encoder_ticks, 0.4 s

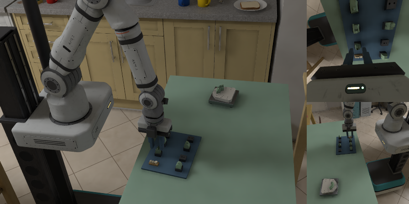R joints 10 28 138 1 14 -93, 405 -61 61, 1 0 -100, 99 -14 1, 26. Torso joints 580. Base. Camera 657 -979 968, -21 77 -60, 98 21 -8
2163,2371,3614,2057,2203,991,26,580,0,0,2048

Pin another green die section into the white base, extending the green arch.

2163,2416,3610,2061,2163,982,26,580,0,0,2048
